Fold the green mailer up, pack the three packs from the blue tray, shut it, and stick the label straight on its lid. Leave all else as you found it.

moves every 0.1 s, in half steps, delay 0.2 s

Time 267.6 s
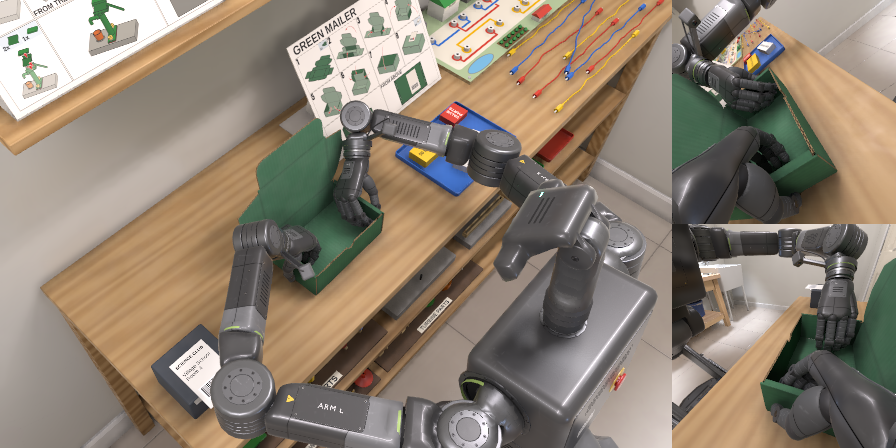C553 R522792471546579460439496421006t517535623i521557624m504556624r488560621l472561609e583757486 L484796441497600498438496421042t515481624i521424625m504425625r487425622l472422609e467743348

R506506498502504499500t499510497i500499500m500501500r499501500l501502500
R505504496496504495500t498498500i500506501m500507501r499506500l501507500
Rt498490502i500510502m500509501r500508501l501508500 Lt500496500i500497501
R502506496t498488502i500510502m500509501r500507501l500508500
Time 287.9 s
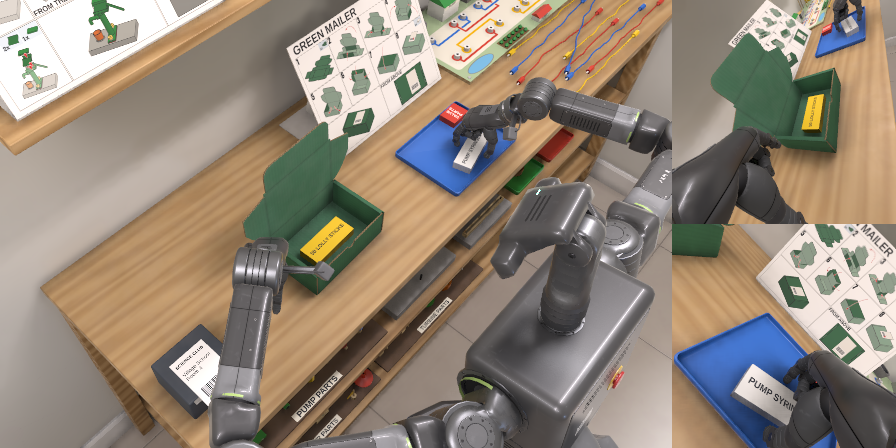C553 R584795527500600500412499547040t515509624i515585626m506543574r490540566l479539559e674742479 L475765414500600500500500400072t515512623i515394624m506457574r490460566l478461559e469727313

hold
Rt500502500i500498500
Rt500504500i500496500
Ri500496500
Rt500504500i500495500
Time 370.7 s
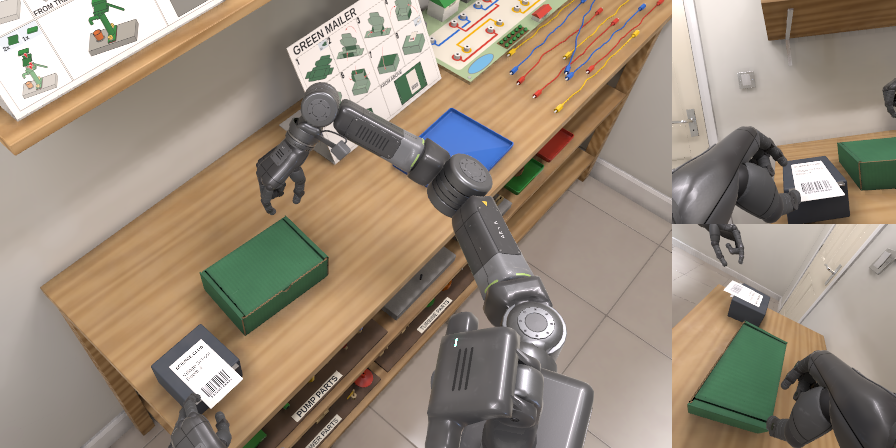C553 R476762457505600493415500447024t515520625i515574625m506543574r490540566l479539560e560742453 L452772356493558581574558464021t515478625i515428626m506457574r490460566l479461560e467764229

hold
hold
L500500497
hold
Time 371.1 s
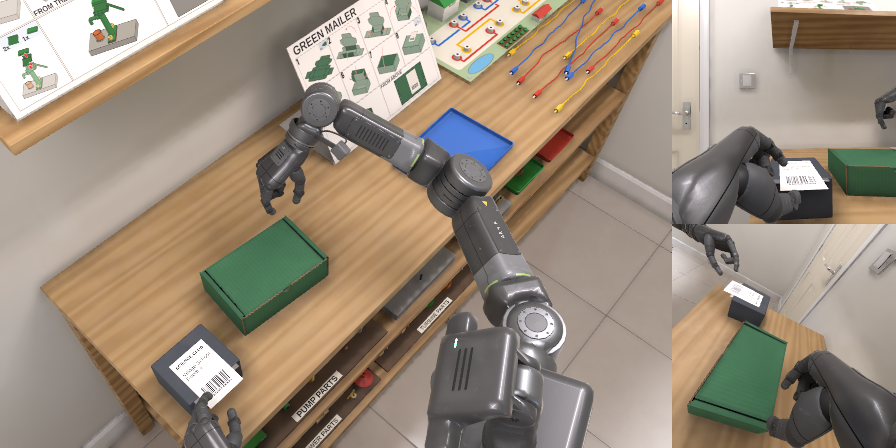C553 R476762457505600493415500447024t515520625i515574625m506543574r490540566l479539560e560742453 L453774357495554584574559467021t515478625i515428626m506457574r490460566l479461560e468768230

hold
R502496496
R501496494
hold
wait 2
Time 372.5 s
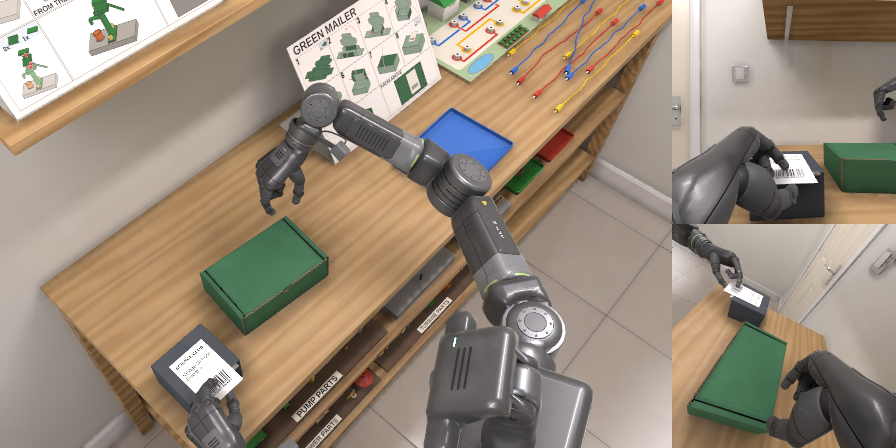C553 R476762456505600493415500447024t515520625i515574625m506543574r490540566l479539560e560742453 L452781367494554584574559467010t515471624i516435625m506457574r490460566l479461559e465775240

L499490498e496496501
L499490498t500496500i500505500e496494501
L500488500t500497500i500504500
L502490499t499497500i500504500
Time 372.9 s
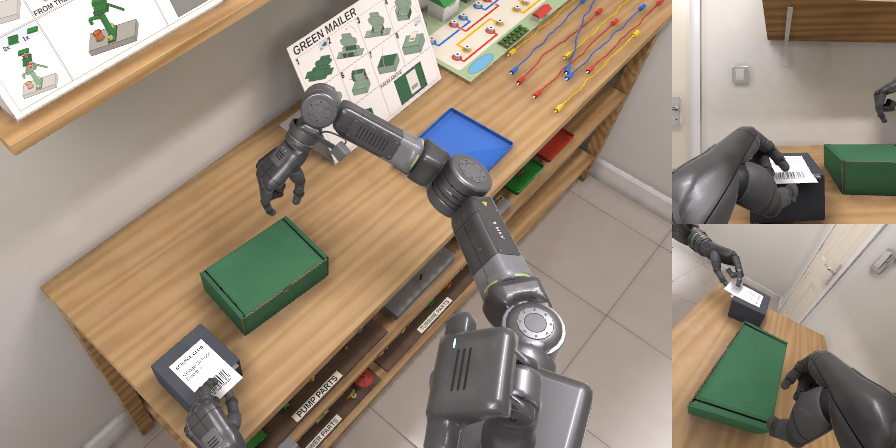C553 R476762456505600493415500447024t515520625i515574625m506543574r490540566l479539560e560742453 L452779367494554584574559467006t515468624i515438625m506457574r490460566l479461559e465774240

L502492499t500497500i501504500
Lt500497500i500503500
Lt500497499i500504499
Lt500499500i500502500
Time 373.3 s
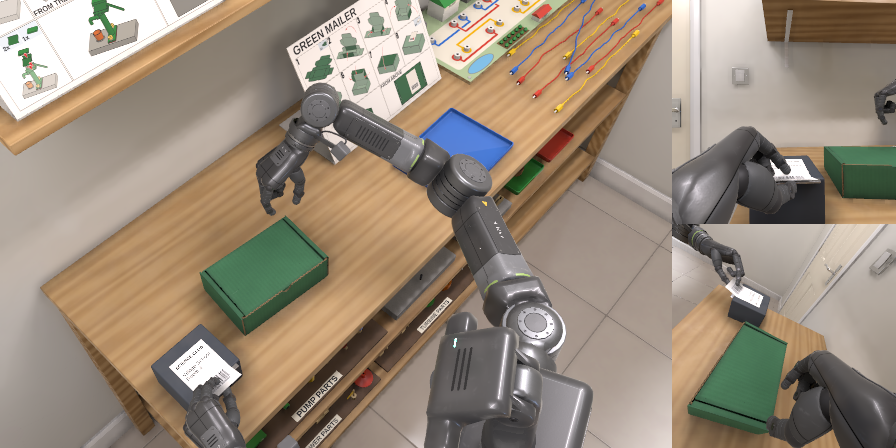C553 R476762456505600493415500447024t515520625i515574625m506543574r490540566l479539560e560742453 L452778367494554584574559467000t515465624i516442625m506457574r490460566l479461559e464773240

R502496499 Lt500497500i501504500
Lt500498501i500503501
Lt500497500i500504500
Lt500496500i500504499
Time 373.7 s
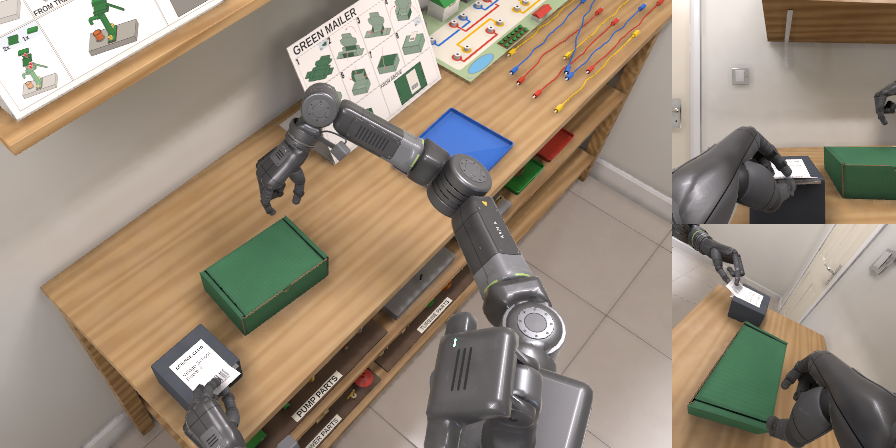C553 R476762456505600493415500447024t515520625i515574625m506543574r490540566l479539560e560742453 L452778367494554584574559467000t515462624i516446626m506457574r490460566l479461559e464773240

Lt500499500
Lt500495498i501507498m500500499r500500499
Lt501490496i502511496m500500497r500500497l500500497
Lt502488496i502512496l501500497
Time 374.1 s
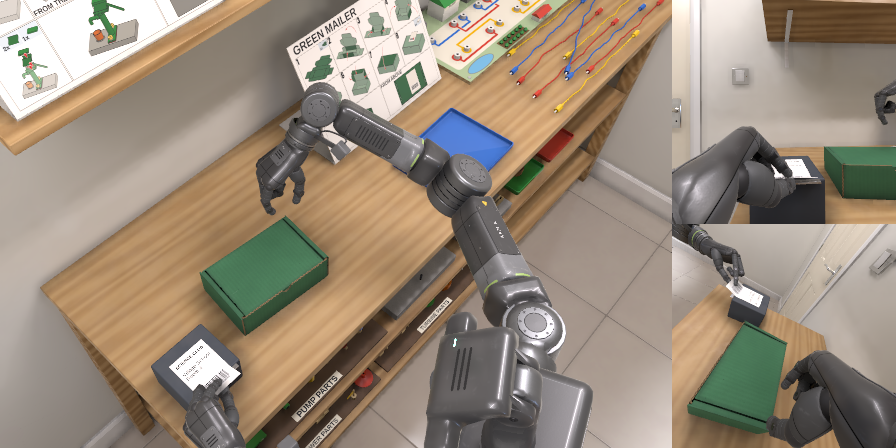C553 R476762456505600493415500447024t515520625i515574625m506543574r490540566l479539560e560742453 L452778367494554584574559467000t515461624i516448626m506457574r490460566l479461559e464773240

Lm500500497r500500497
L500498497m500500497r500500497l501499497
Lt502493497i501508497m500500497
Lm500500497r500500497l500500498
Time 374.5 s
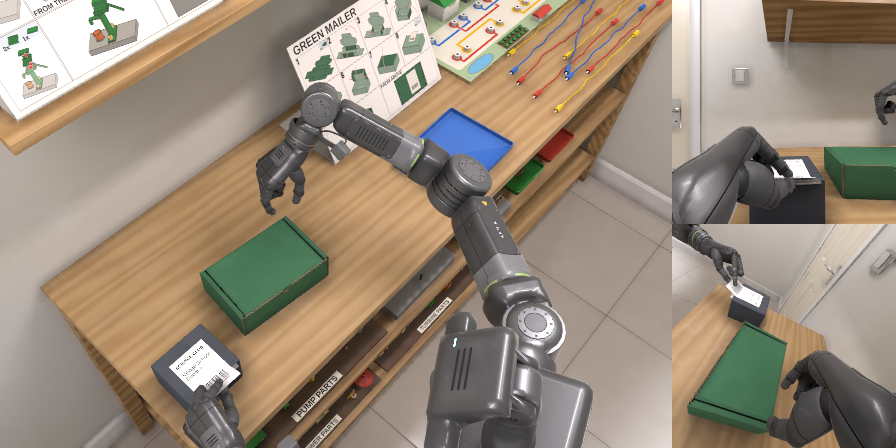C553 R476762456505600493415500447024t515520625i515574625m506543574r490540566l479539560e560742453 L452778367494554584574559467000t515461624i517449625m506456569r490460561l479460555e464773240

Lm500500497r500500497l500500498
L501500494t502492497m500500497l500500498
L499500493
Lt502490497m500500497r500499498l500499499
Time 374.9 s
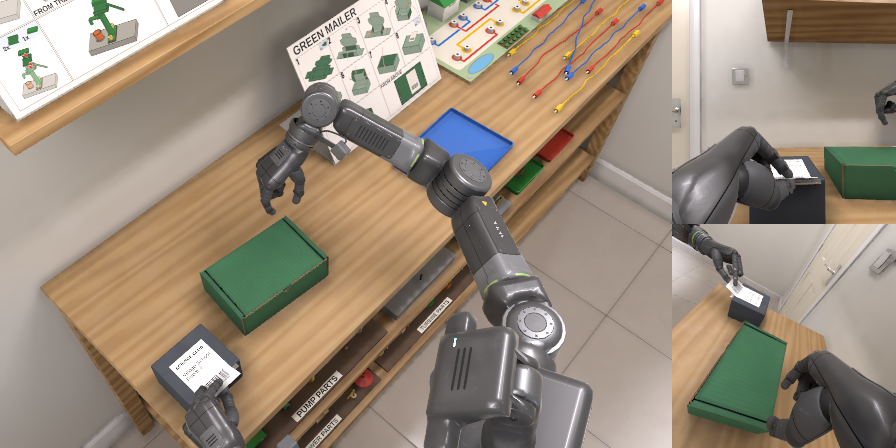C553 R476762456505600493415500447024t515520625i515574625m506543574r490540566l479539560e560742453 L452778367494554584574559467000t515461624i517449625m506456566r490460559l479460553e464773240

Lt502489497i502510497m500499498l500499499
Lt502488496i502511496m500499498
Lm500499499r499499499l500499499
L499492496t502489496
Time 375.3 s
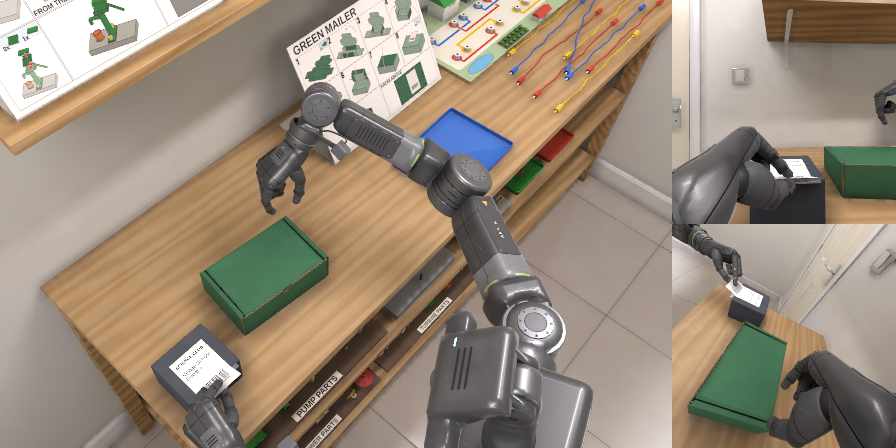C553 R476762456505600493415500447024t515520625i515574625m506543574r490540566l479539560e560742453 L452778367495554584574559467000t515460624i517449626m506456563r490459557l478459552e464773240

L496478498
L494462499r500498499
L494448499
L499440498
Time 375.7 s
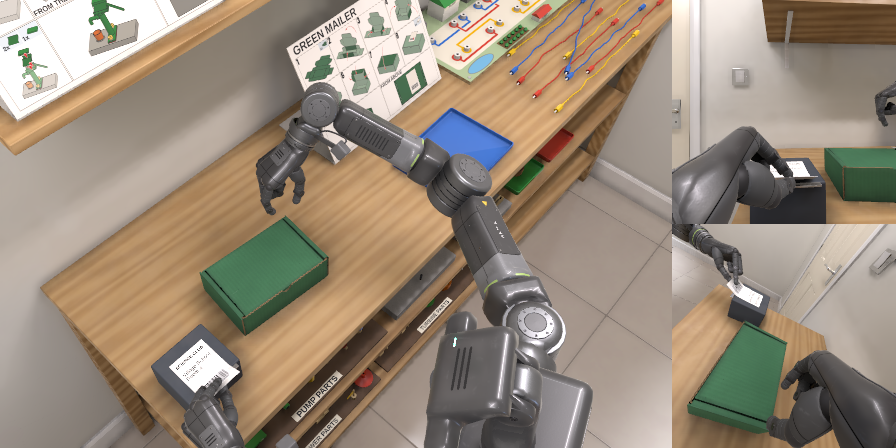C553 R476762456505600493415500447024t515520625i515574625m506543574r490540566l479539560e560742453 L451774367494554584574559467000t516459624i517449625m506455563r490458556l478458551e463771240

L503436497e483456504
L505434496e483452501
L508430491e486450499
L513438507e483462517
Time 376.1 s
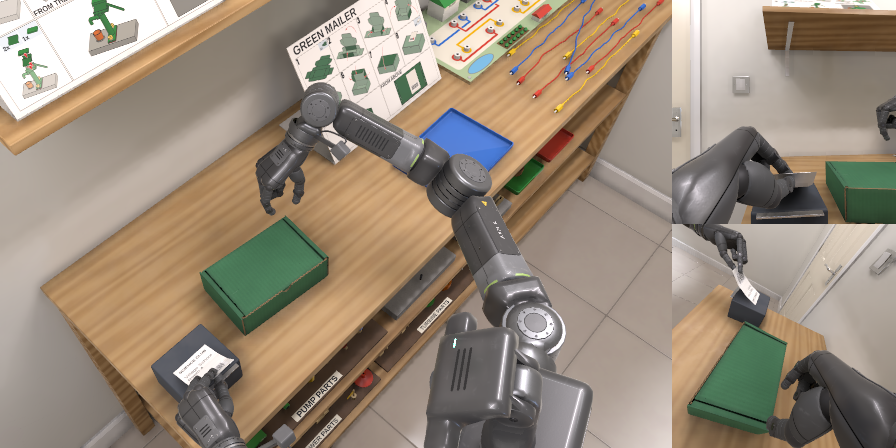C553 R476762456505600493415500447024t515520625i515574625m506543574r490540566l479539560e560742453 L451762367494554584574559467000t516459624i517449625m506455563r490457556l478458551e460763241

L519462546501504502500e476484556
L523488589e470506599
L524502609500506500500e473516620
L525502614500506500500e482516620
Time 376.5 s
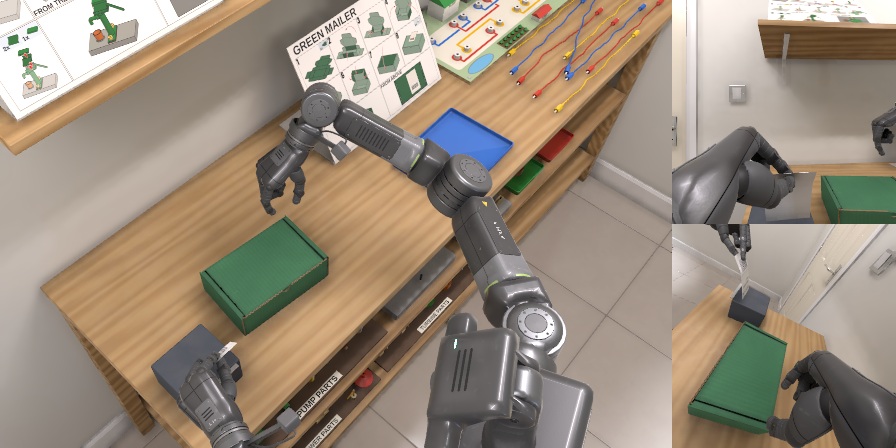C553 R476761456505600493415500447024t515520625i515574625m506543574r490540566l479539560e560742453 L454756378496554584573559465000t516459624i517449625m506455563r490457556l478458551e456759250

L526502608500506500500e491512616
L527500607e500508614
L526500605501504502500e505506611
L526500608501506502500e511502609
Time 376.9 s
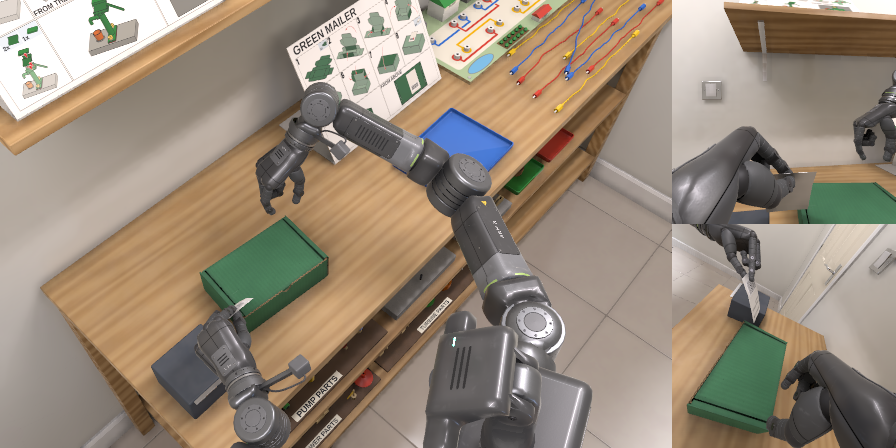C553 R476761456505600493415500447024t515520625i515574625m506543574r490540566l479539560e560742453 L459757400499554584572559463000t516459624i517449625m506455563r490457556l478458551e453761273

L524504609500506500500e519502606
L524502609502506499500e524498606
L526502608502504499500e532496603
L522500590500504500500
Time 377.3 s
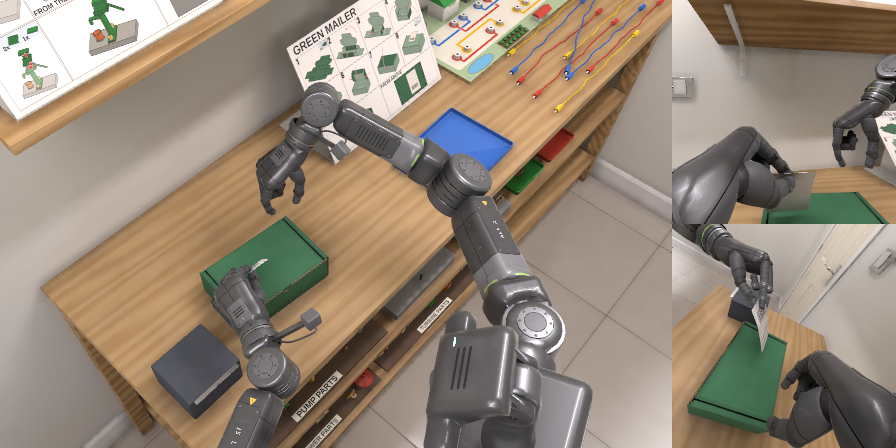C553 R476762456505600493415500447024t515520625i515574625m506543574r490540566l479539560e560742453 L464758422503554584570559460000t516459623i517449625m506455563r490457556l478458551e457761294

L513498554
hold
L499498496503500500500
hold
